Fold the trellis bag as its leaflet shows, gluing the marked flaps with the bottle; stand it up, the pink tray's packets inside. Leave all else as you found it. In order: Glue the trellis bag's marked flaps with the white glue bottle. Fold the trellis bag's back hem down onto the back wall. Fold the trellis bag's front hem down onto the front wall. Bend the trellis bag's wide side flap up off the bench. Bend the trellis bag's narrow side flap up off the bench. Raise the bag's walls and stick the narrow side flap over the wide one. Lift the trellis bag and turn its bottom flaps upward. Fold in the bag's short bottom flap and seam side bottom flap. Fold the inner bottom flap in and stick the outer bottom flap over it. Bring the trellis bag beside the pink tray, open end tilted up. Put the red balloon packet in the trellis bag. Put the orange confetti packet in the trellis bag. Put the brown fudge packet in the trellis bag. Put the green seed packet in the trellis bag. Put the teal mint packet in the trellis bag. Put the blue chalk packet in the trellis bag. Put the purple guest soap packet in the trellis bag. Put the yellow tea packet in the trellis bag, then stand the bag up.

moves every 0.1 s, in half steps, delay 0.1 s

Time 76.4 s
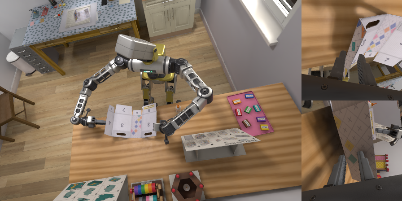C562 R375770347593537497537407499024e342745418 L471764336460585533409458497024e544715362

R499526496501500530500 L520532537479486544500
R504524497501500520500 L504542528479486546500
R510522498 L493544517477486546500
R508516501 L483540511479486544500
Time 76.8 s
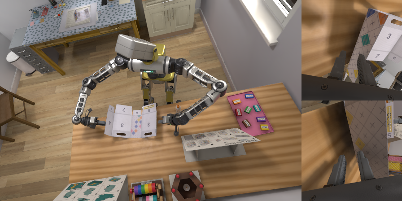C562 R375775346585553498553415499024e342742418 L474771343431571515428431497024e568725376

L481532505480486540500
L488520502488492524500
hold
hold
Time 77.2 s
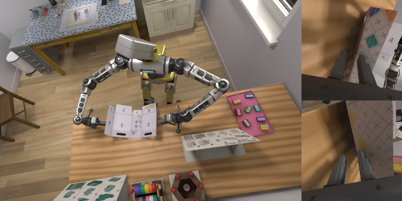C562 R376776346585553498553415499024e342743418 L471777344416555502445416502024e575733384

hold
R510498498 L493500495
R520498497 L486498490
R522494497500502498500 L485494492501500504500
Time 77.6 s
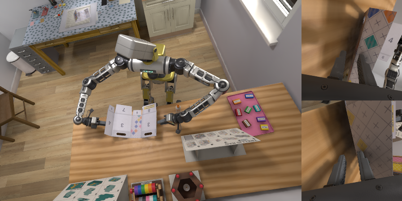C562 R378776346585553498553415499024e342743418 L470777343416554502446416502024e575733383

R520490499499502496500 L484490499501500508500
R524484500499500496500 L480484501501500508500
R530480499499500496500 L474480500e490490485
R536474498499500494500 L468474501499500504500e485488482
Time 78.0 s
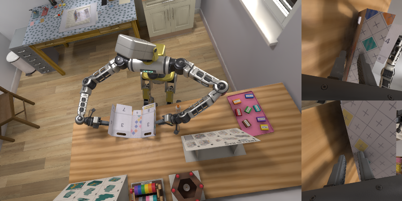C562 R382774346586551497551414499024e341743419 L466774343414551502449414501024e573734381

R540470498 L464470502499500504500e485486480
R546468499501500496500 L460468502501500506500
R548466498501500496500 L456466501
R553466500499500496500 L447464500500500502500
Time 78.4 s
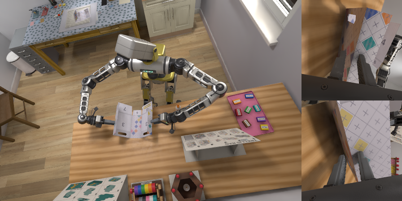C562 R391767345588548497548412498024e341742419 L458767343412548502452412501024e570731377

R555466499 L439462502
R550470498 L443466501
R544476499500500502500 L454474501
R540486500501500516500 L462482500499500494500
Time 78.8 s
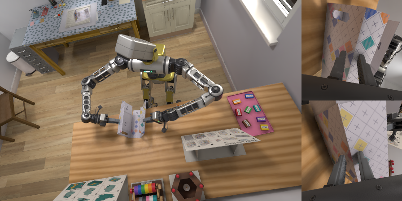C562 R402760345588547497547412499024e342740418 L447760343412547502453412501024e562726371

R538498500501500530500 L465488499500500486500
R536504498502500536500e512462474 L467492499499500480500
R530506499502500536500e512460476 L472496500498500476500
R526504498501500530500 L472498500500500476500
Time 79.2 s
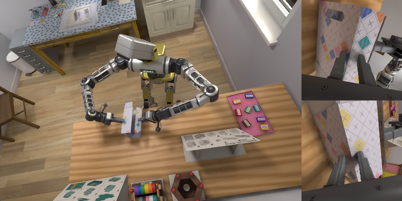C562 R410760345577564497564423498024e343735414 L439758344418557502443418502024e554718366

R524502498500500522500 L474498500500500478500
R516502499500500512500 L484498499500500486500
L494500499
hold
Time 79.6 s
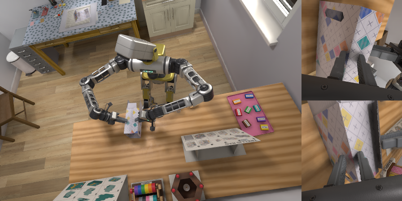C562 R414760345567574497574433498024e346730410 L435757344426567502433426502024e544709363

R500500500
hold
hold
hold
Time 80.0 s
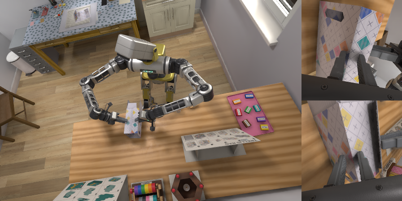C562 R414760345567574497574433498024e346730410 L435757344426567502433426502024e544709363

hold
R508502499501500508500 L490502502501500492500
R516500499500498514500 L482502503499500484500
R514498500500498512500 L482504501500500474500
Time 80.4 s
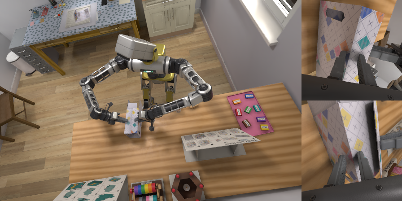C562 R415760345565576498576435498024e346729410 L434757344428570502430428502024e543708363

L492504499499500466500
L496504499499500466500
L498506500500500472500
R502498500 L498506500499500484500
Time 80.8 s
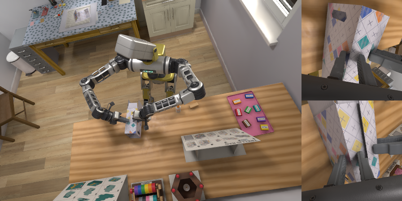C562 R416759345562579498579438498024e347727408 L432758344446584502416446502024e531700363

L496506501499500494500
R504498499
L498504500
L498506500
L496506501
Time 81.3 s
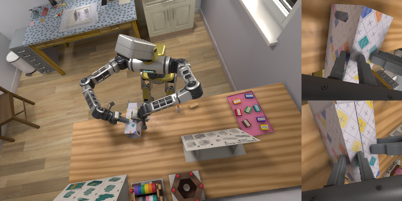C562 R417759345561579498579439498024e348727408 L432759344450586501414450503024e527698363

R504500499
hold
hold
hold
L498508500
hold
L498510500
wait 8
R502500500 L500504500
R500498500 L502500500500500502500
R500498500499500492500 L502498500501500516500
R498498498500500488500 L504496499501500530500
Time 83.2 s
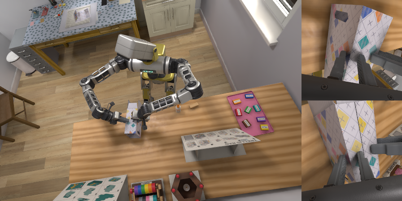C562 R417759345561579498579439498024e348727408 L432759344449586501414449503024e528698363

R498498498500500486500 L504496499502500538500
R498498500500500486500 L504496499500500538500
R498498500 L502498500500500524500
hold
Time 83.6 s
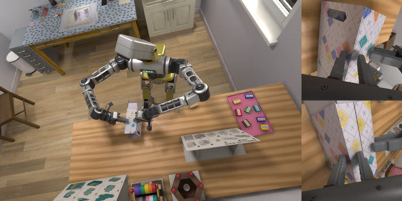C562 R416759345569573498573431498024e346730409 L433758344430571502429430502024e539707362

hold
L500500500500500500500
R498498500 L506496499
R482482501 L534472499
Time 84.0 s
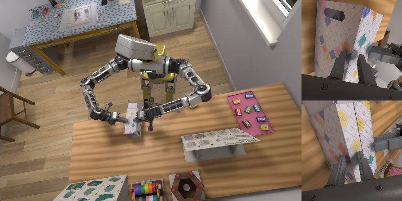C562 R416759345569572498572431498024e346730410 L433758344427568502432427502024e541708362

R468464501498498500540 L564446498499502496540e556484532
R471462498490488504540 L589438500495514479540
R483472495479472507540 L602446502489526459540
R495486493462450516540 L609450499486532448540
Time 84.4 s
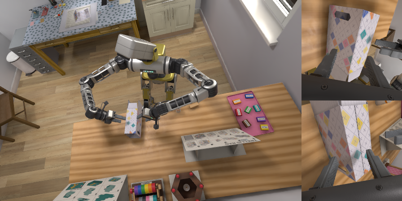C562 R411752344568573498573432506066e345728410 L447748344434575504425434509067e549705367

R505494491447430523500 L613448498485532444540
R512498488439420526500 L615446498485532444513
R516500485439418524500 L617446496485534444500e492450526
R518500485441416524500 L619446495485534442500
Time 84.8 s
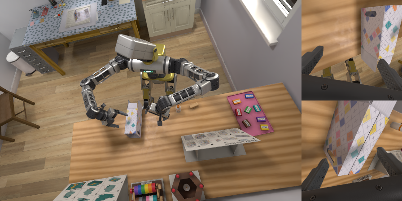C562 R412751342555583500564458564097e350726405 L471737343469595506411469533110e551697373

R518500487447414525500 L611448495485530446500
R518500487453410526500e532484471 L570466497492518465500
R518500487460406527500e536480470
R516502487462404528500e536480472 L504500499499502496500
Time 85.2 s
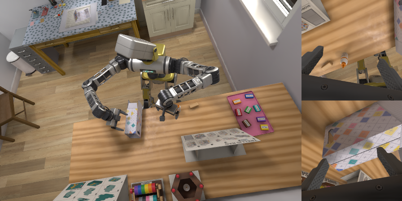C562 R416751339540592498513497599097e356723399 L489728342499600500413499550110e551689377

R516502487462406528500
R517502489466404528500
R517504491472402527500
R517508493480402527500
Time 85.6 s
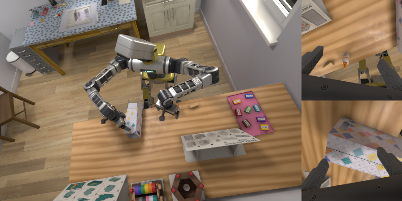C562 R419751337524597496452516587097e363720393 L489728342500600500414500551110e550689377

R518510497485400531500
R518510497487400530500
R518510497488406528500
R510508498493440519500
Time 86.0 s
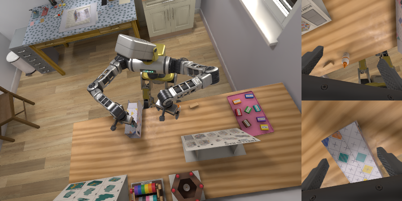C562 R423753336504600493403505522097e370718389 L489728342500600500414500550110e550689377

hold
hold
hold
R502526500500500498500
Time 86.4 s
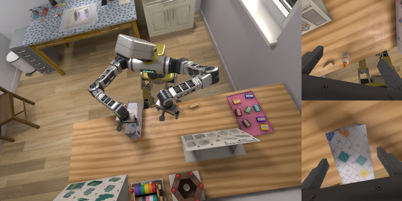C562 R424754336499600492400500504097e373717388 L489728342500600500414500550110e550689377

R502552500
R500568500
R500566500
R500566500
